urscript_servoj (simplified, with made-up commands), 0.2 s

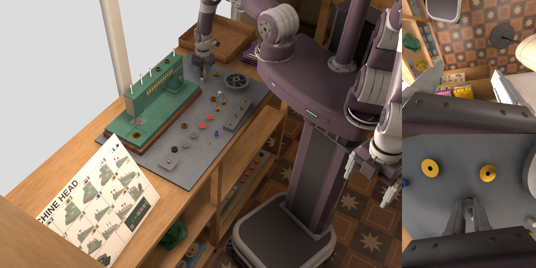R joints 92 79 11 76 0 14 -112, 44 -605 30, 0 0 -100, -34 94 0, 19. L joints 36 -6 23 115 0 48 -36, 293 358 432, 0 0 -100, 0 100 0, 94. Torso joints 938. Base. Camera 946 574 1230, -41 -54 -73, -79 61 -1
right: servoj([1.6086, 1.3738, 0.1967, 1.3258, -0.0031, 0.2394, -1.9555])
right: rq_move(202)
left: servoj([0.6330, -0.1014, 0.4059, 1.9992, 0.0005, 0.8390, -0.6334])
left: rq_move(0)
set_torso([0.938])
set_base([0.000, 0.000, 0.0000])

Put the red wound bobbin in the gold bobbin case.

right: servoj([1.6050, 1.3186, 0.2130, 1.3801, -0.0031, 0.2237, -1.9518])
right: rq_move(255)
